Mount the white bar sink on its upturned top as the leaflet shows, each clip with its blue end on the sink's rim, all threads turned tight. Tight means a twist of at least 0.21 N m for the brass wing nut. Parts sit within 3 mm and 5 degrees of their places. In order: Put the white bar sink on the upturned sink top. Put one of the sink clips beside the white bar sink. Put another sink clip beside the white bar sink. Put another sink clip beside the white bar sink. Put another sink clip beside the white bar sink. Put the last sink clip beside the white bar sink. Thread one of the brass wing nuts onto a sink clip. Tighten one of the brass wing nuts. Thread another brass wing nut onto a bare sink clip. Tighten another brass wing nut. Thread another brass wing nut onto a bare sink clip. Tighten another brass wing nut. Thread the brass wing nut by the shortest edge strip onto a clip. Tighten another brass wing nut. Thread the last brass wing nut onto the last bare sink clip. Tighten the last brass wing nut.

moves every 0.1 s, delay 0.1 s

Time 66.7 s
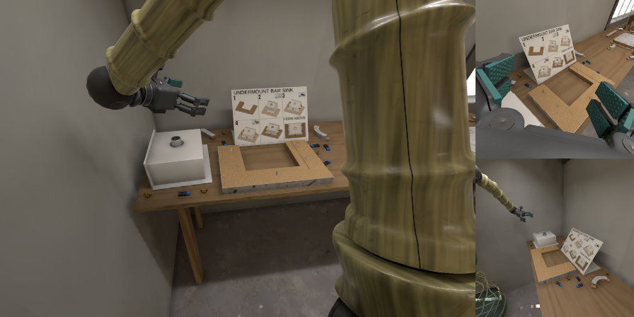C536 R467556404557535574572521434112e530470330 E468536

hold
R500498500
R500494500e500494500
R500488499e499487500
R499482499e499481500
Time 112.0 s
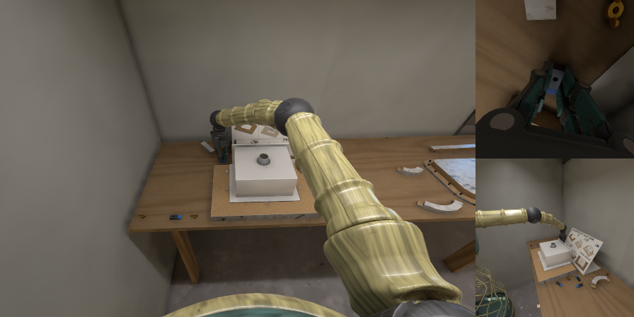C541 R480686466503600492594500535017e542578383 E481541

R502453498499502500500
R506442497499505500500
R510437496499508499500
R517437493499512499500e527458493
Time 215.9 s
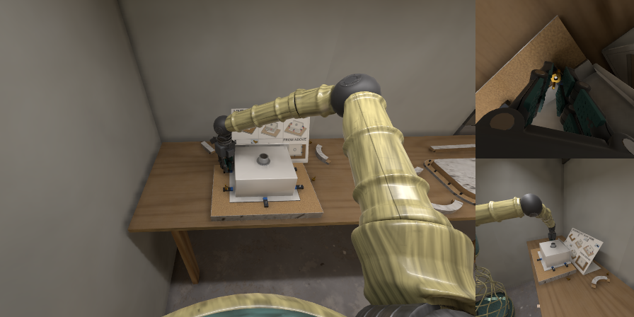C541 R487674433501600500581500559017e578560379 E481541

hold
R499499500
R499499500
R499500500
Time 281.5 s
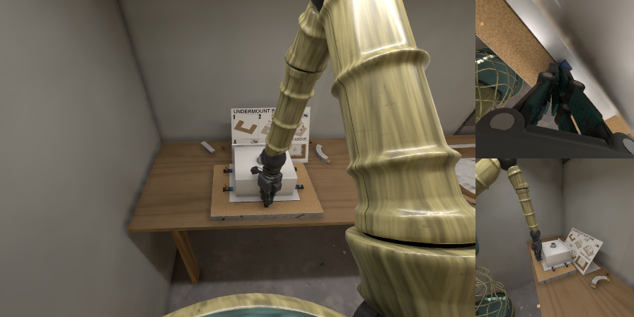C541 R532674384500600500586500552003e541499356 E481541

R500500499500531500500
R499500499500515500500
hold
hold
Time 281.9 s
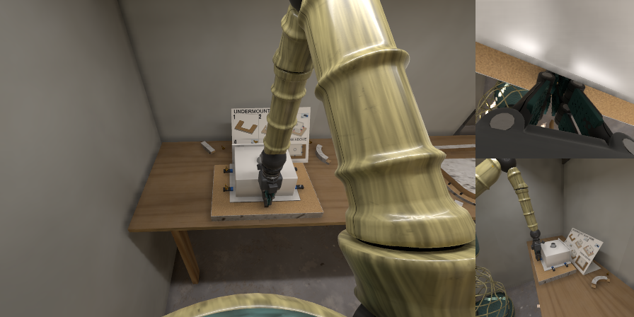C541 R532674384500600500599500512003e532499354 E481541

R500500499499502500511
hold
R500500500500501500500
hold
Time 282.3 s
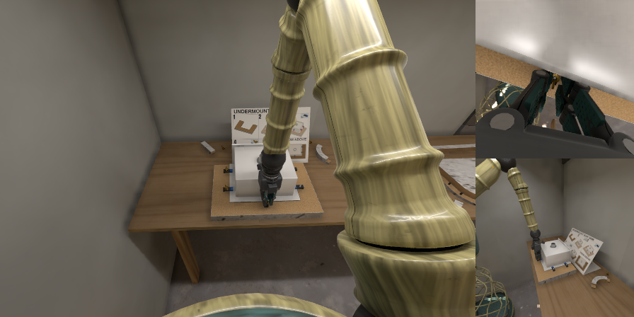C541 R532674383501600500599500511017e532499354 E481541

hold
hold
R499491499e496493494
R499480498499497500500e492484486
R496468493497487499500e484476476
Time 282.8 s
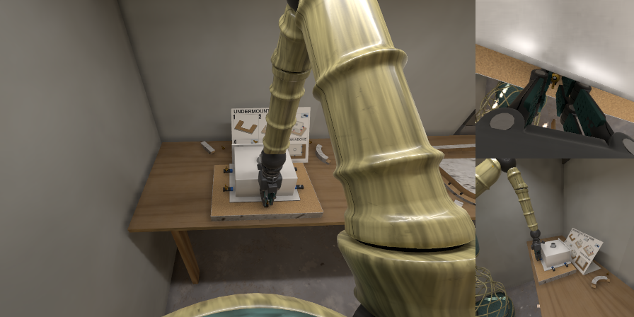C541 R531673383500600500599500511017e531498353 E481541

R493459487494476498500e479470467
R489451485491463496500
R485448486490453494500
R482451493490449491500
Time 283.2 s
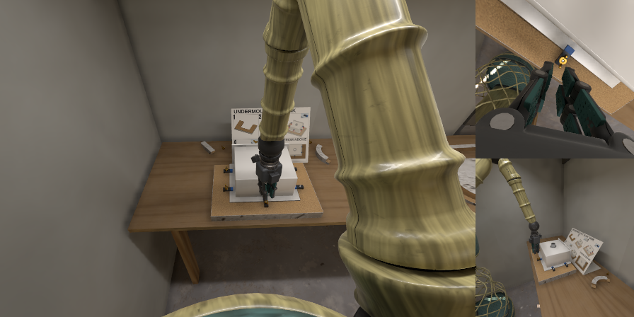C541 R529656379505600493590499544017e523486340 E481541

R480456501491449489500e468482463
R477463512493449487500e468490469
R476470521495448487500
R475476527498451487500
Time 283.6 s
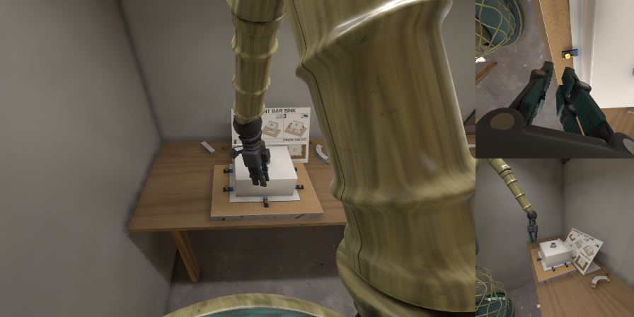C541 R520637380527596492533499594017e510477323 E481541

R474479530500454487500e471500479
R475481531503456488500e485498486
R477484532505458490500e496496490
R479486531506460492500e500495492
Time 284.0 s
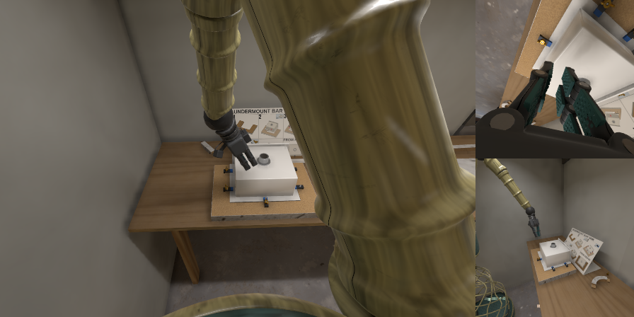C541 R510627392542589517463500593017e499477315 E481541

R481486528506463493500e503494493
R482486525507466494500e504494493
R483487523507469496500e501496492
R487490518506474498500e496497491
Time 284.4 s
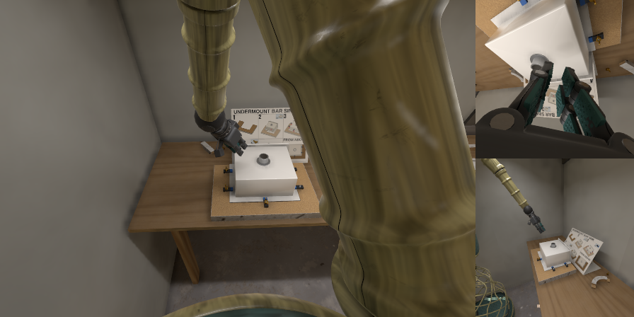C541 R501621405534582547419500558017e500474312 E481541

R490492514506479499500e495498492
R491492512505481499500e505497498
R491492511504482499500e527493509
R492492511504482499500e545492519
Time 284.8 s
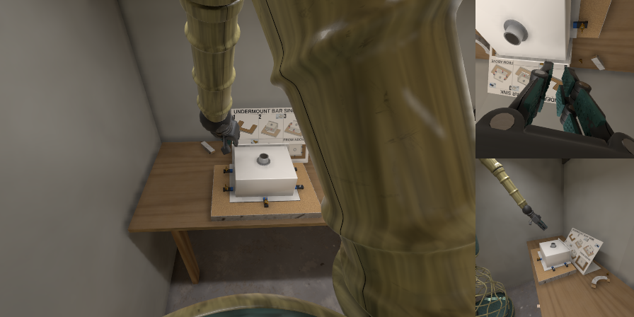C541 R496617412518576562404500527017e501473310 E481541

R492492513505482500500e558493526
R490491514506480501500e570497531
R489490514506478501500e576502532
R489489513506477501500e576507531
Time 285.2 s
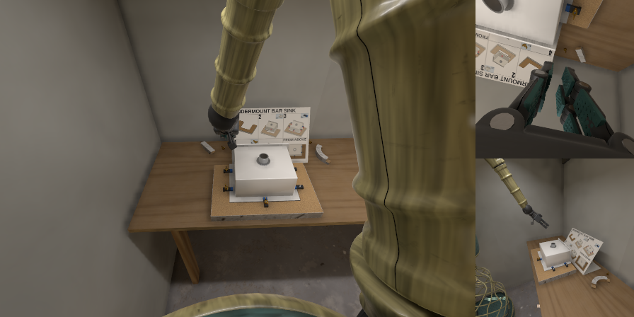C541 R492613417499572570400500499017e523470319 E481541

R489490512506479501500e575512530
R491492511505482502500e571517528
R494496507503489501500e548514518
Re521507508
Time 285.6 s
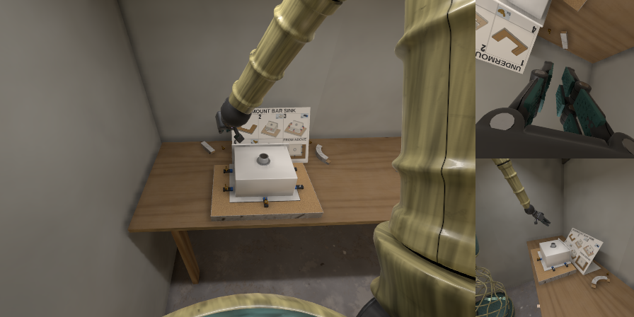C541 R487609423477566572405500469017e552475331 E481541

R498499499
hold
hold
hold
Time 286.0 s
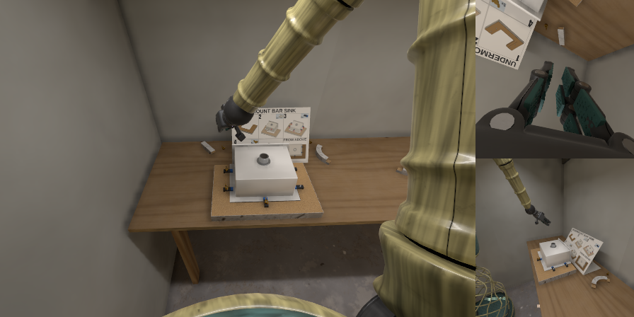C541 R487608423474565572406500466017e558476333 E481541

R501500501
R501500500500499500500
hold
hold
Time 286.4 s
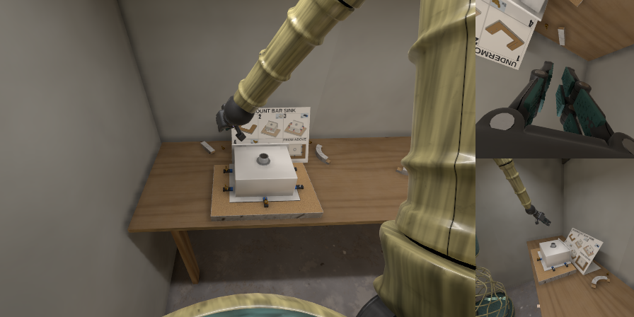C541 R487609424474565571406500465017e559477333 E481541

hold
hold
B503500498
B511500489
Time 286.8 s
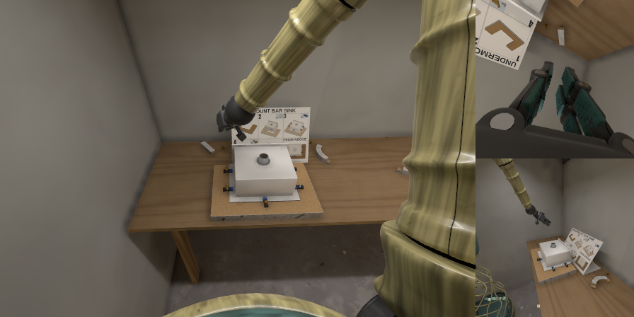C541 R487609423473565571406500465017e559477333 E481541

B524499476
R501502503 B537499463
B546498455
B552498449
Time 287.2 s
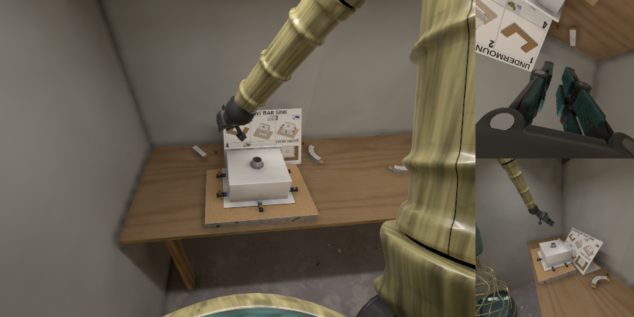C541 R487608424474565572406500465017e559477334 E481541

R501499500 B554497447
Re498499499 B553497447
R501500499 B548498454
B540499463
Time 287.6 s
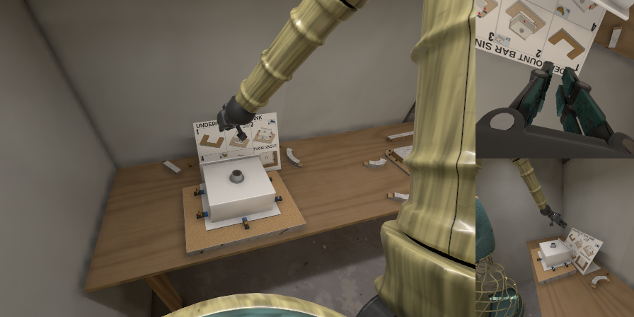C541 R488609424473565571406500465017e559477333 E481541

R499499498 B528499473
B515499485
R498497496
hold
